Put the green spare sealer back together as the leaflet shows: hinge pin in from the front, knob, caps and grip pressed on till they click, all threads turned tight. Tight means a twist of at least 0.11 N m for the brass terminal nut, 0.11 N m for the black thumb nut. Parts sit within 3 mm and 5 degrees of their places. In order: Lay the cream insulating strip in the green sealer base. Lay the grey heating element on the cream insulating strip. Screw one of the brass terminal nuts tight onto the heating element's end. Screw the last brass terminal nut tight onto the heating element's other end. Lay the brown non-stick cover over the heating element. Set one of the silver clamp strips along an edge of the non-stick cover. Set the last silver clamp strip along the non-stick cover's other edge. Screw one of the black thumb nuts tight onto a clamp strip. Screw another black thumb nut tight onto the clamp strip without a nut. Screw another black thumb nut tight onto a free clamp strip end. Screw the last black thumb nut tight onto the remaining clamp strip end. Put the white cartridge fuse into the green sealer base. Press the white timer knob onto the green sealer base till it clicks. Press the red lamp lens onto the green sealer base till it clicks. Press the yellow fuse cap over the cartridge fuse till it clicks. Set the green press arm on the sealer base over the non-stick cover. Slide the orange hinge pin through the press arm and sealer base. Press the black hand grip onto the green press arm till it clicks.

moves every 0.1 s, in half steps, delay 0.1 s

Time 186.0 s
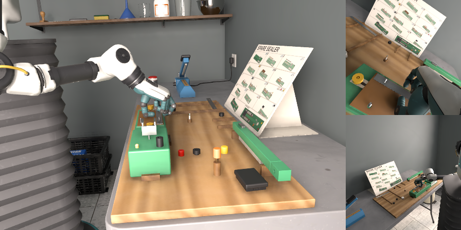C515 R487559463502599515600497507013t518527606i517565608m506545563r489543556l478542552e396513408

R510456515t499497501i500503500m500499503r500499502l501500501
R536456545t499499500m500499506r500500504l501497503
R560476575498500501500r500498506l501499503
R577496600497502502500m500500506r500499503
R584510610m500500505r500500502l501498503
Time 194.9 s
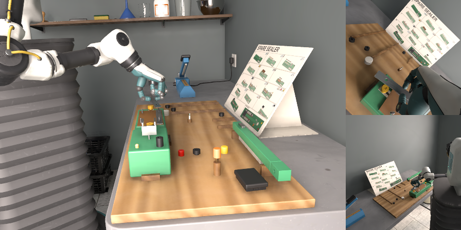C515 R482550479500600500597499525004t518533606i519560608m506544568r490541561l478540556e399507419

hold
hold
hold
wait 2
R501500504
R502500506
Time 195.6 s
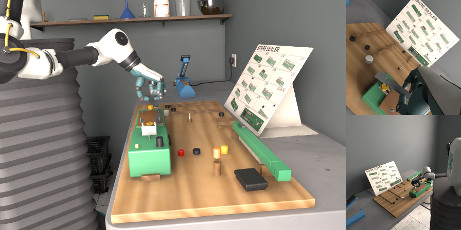C515 R482550479500600500597500525004t518533606i519560608m506544568r490541561l478540556e399505417

hold
hold
hold
B500501495
B501503481
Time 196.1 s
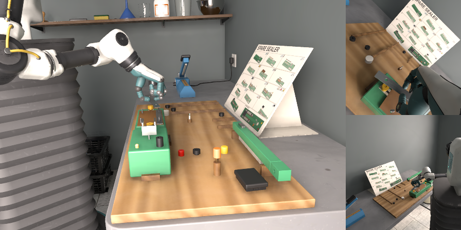C515 R482550479500600500597500525004t518533606i519560608m506544568r490541561l478540556e399506418

B503506463
B504509450
B504509446
B503508452
B502506465
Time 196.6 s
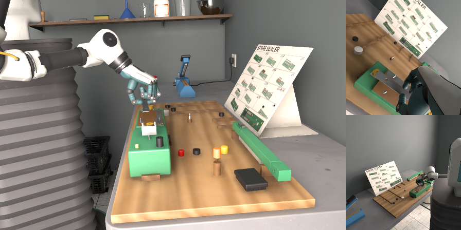C515 R476550466500600500600500509004t518533606i519560608m506544568r490541561l478540556e386506419

B501503484
hold
hold
hold
hold
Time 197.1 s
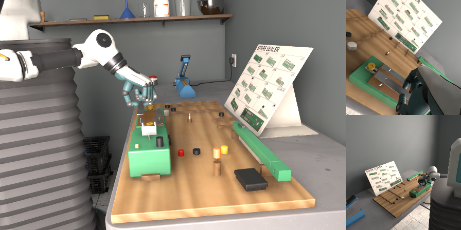C515 R474550462500600500600500505004t518533606i519560608m506544568r490541561l478540556e381506419

hold
R499500503497500499500
R499506503494500502500
R501508504491500501500
R502508506490500502500
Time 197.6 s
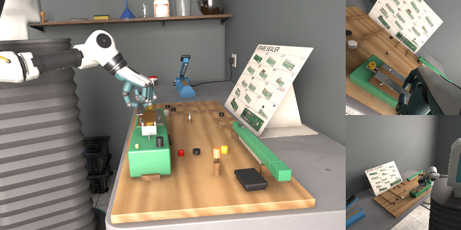C515 R474551462500600498600501505004t518533606i519560608m506544568r490541561l478540556e380507421

R501510504490500502500
R501510504488500501500
R501510504491502501500
R499508503
R499508503497500499500
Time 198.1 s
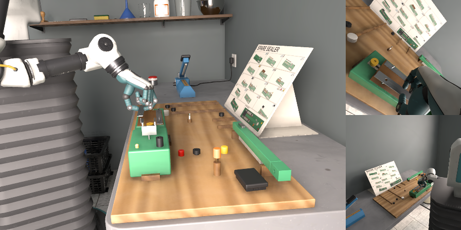C515 R474554463498599489600502504004t518533606i519560608m506544568r490541561l478540556e378513432

R499510503
R499510503500500500500
R501508502503500501500
R499498503500500500500
R501494502500500500500
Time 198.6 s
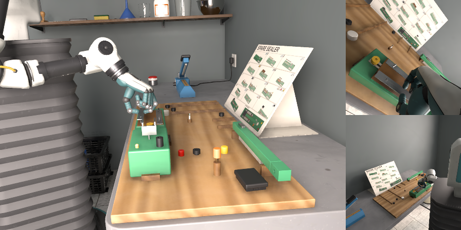C515 R474556462499599490600502504004t518533606i519560607m506544568r490541561l478540556e378513433

hold
hold
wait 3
R499500503
R499500503497500499500
R499500503
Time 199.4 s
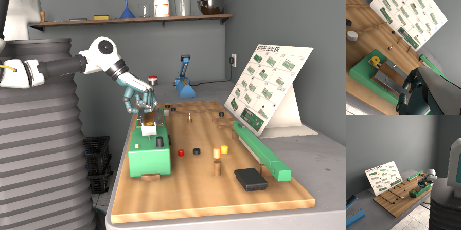C515 R474556462499599490600502504004t518533606i519560608m506544568r490541561l478540556e378513432

R501498502500498500500
R501498502503500501500
R503500501504500499500
hold
R499502503
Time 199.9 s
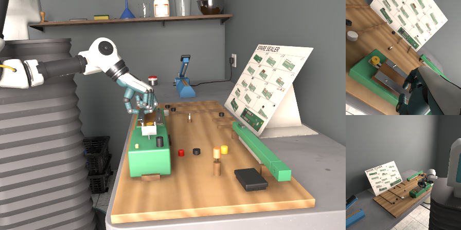C515 R474556462499600491600502505004t518533606i519560608m506544568r490541561l478540556e378513431

R498500504
R497500502
R499500503
hold
R502504503503500501500
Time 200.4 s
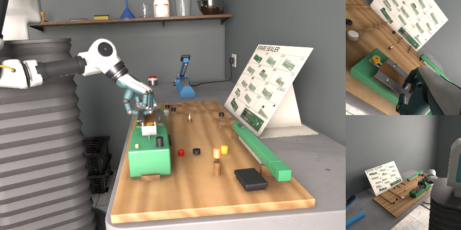C515 R474557462499600491600501505004t518533606i519560608m506544568r490541561l478540556e377512431

R501506502506500501500
R501508502507500500500
R499508503506500501500
R499504503
R499498503500500500500
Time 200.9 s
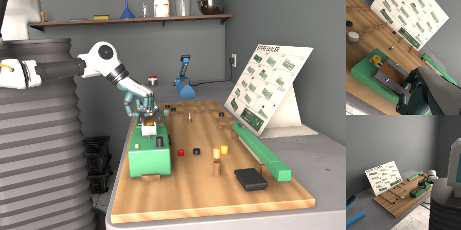C515 R474559463499600495600501505004t518533606i519560607m506544568r490541561l478540556e378511429

hold
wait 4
R501498502498500501500t499501499
Rt500501500i500499500
Rt500499500i500501500
R499498503t500497500i500503500
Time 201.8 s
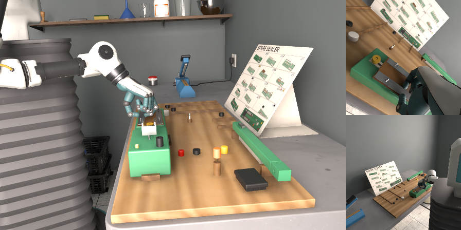C515 R474559462499600495600502505004t518532606i519560607m506544568r490541561l478540556e378511429

Rt500495501i500505500
Rt500497500
hold
hold
hold
hold
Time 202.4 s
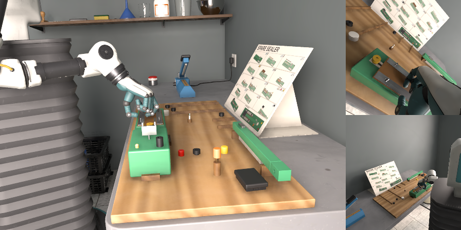C515 R474559463499600495600502505010t518528606i519564607m506544568r490541561l478540556e378511429

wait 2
R501482502
R501466502
R499456503i499501500m500500502r500500502l500500501
R499462503m500500504r500499503l501499502
R499474503m500500505l501499503
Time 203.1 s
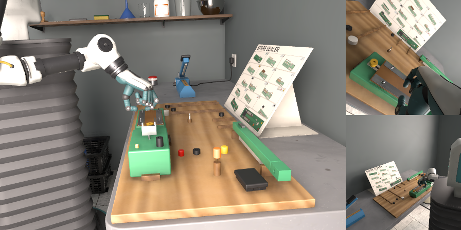C515 R474554462499600495600502505011t518528606i518565607m506543569r490541561l478540556e379510427

Rr500499503
Rr500500502l500500502
Rm500500501r500500502
R502498503
Rt500499501i500501502m500500501
Rt500493509i499509511m499501512
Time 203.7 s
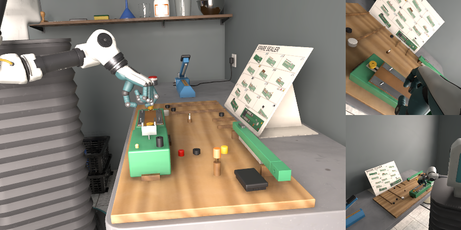C515 R474551462499600495600502505011t518528606i518566608m506543574r490540566l478539559e380509425

Rt501479517i500524518m498513534
Rt500470517i502534514m499544548
Rt500470509i506529505m501558538
Rt498479501m502545518
Rt497489498i505506499m502525502
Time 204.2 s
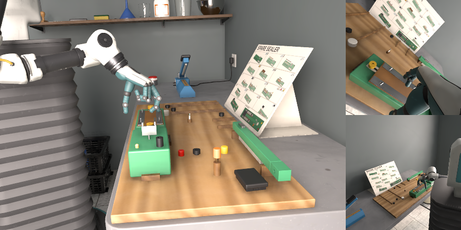C515 R474551462498600495600502505085t518496625i520602625m505589625r490540566l478539559e380510425

Rm500511500
Rt499497499i501501500
hold
R503492505t500512501i500492501m500491499
R517476510t500516501i500488501m500488499
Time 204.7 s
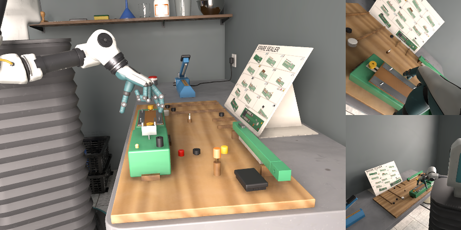C515 R474551462498600495600502505096t515488623i524606624m506606626r490540566l478539559e380510425

R540466523t500515501i500487501m500489500
R575474541502498499500t500511500i500489500m500488500
R604488555t500513500i500489500m500488500
R618500562502498499500t499514500i500489500m500488500
R622504564502498499500t500512500i500489500m500488500
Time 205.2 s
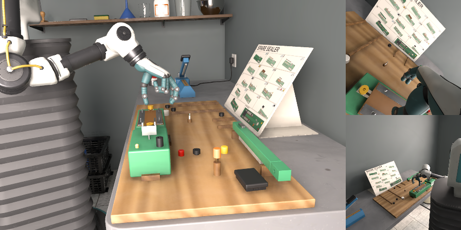C515 R491546471499600496600501506060t515511625i524586626m506586625r490540566l478539559e393516437

R622508564t500510500i500489500m500488500
R622506564503498498500t500508500i500488500m500488500
R622508564t500501500i500498500m500499500
R618508562i500498500m500499500
R614508560503500498500t500501500i500498500m500499500
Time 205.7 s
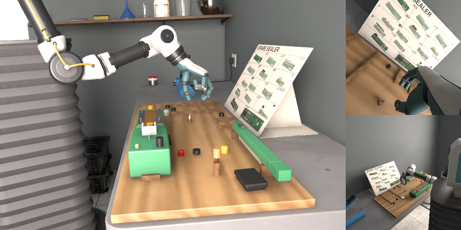C515 R522549488499600498600501508035t515522625i524573626m506573625r490540566l478539559e420517463

R605510554503498498500t500508499i500493499m500494499r500500498l501500499
R578516539t500501500i500499500m500499500r500499500l501500500
R546520524t500506499i500496499m500497499r500500499
R517514510t500499500i500501500m500500501r500500501l500500501
hold
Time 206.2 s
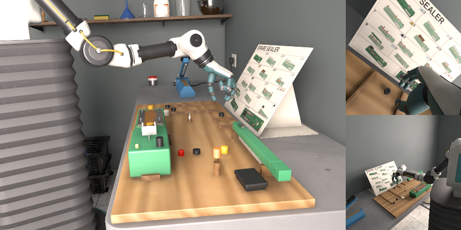C515 R542553499499600500600501509028t515526624i524568625m506570625r490540565l479539559e440506478

R497498499501500497500
R497498499
hold
R499510506
R502528513
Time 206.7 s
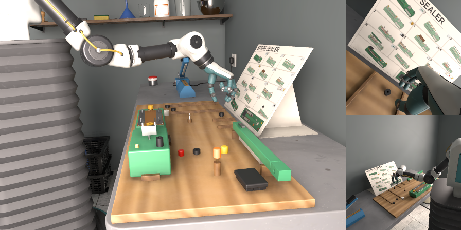C515 R542553499500600500600500509029t515525624i524569625m506569626r490540566l479539560e440506478

R503540522
R504540524
R503534518
R500530507
R498526501
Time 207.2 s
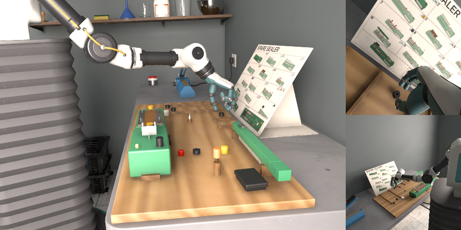C515 R544564503500600500600500509029t515525624i524569625m506569626r490540566l479539560e442504483

R497524499
R497514499
hold
R497498502
Rt500504500i500496500m500494499
hold
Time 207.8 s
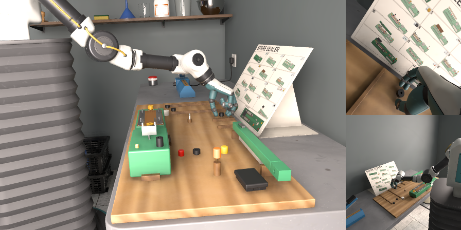C515 R544568503500600500600500509029t515525624i524569625m506569626r490540566l479539560e443503484

Ri500496500
Rt500505500i500496500m500496500
Ri500496500m500496500
Rt500505500i500496500
Rt500506499i500495500m500496500
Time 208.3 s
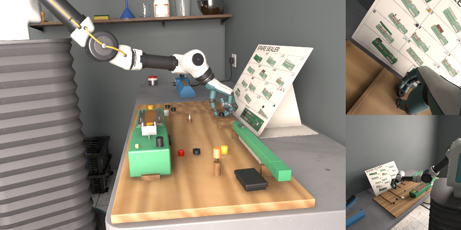C515 R543568503500600500600500509019t514528625i524562625m506561625r490540566l479539560e443503484

Rt501507499i500495500m500496500
Rt501508499i500495500m500496500
R499498498t501502499i500499500m500496500
Rt501505499i500499500m501500500
Rt501509498i499497499m500498499r500500499l500500499
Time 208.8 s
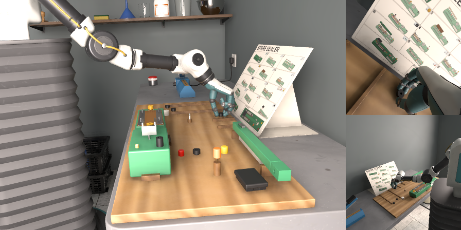C515 R544568503500600500600500509014t515529625i524558626m506557625r490540566l479539560e443503484

Rt501514497i499495498m500497498r500500497l500500497
Rt501514496i499494497m499496497l501500497
Rt501514496i499493497m500494497r500500497
Rm500495498r500500497l501501498
Ri498493498l501500498
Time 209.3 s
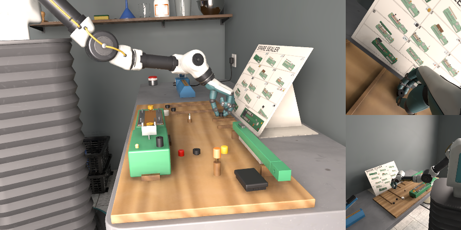C515 R544568503500600500600500509011t515531624i524558625m506557624r490540563l479539557e443503484

Rr500500497l500500498
Rr500500497l500500498
hold
R498484501r500501497l500501498
R497466499502496499500
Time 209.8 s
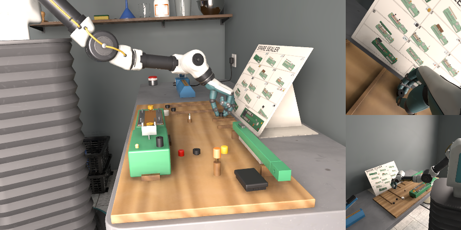C515 R544568503500600500600500509011t515531624i524558625m506557625r490540559l479540554e443503484

R488456494502482499500
R474458484500464500500r500501499l500501498
R460464474499450498500
R450468469499440498500
R442474465500436500500r499501499
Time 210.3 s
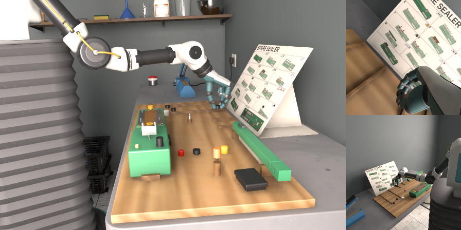C515 R538559499501600500594499535011t514531624i524558625m506557625r490541557l478541551e438508476

R442474465501436502500
R443476464501436502500
R444474465500436500500
R443474464500436500500
R442474465501436502500
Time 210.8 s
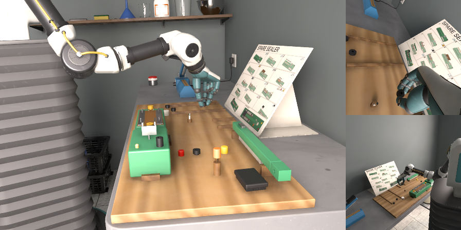C515 R524554490501600500561499579011t514531624i524558625m506557625r490542556l478542551e433510455

R443476464499438503500
R443476464499438503500
R443476464501436502500
R443476464501436502500
R445476463501438502500
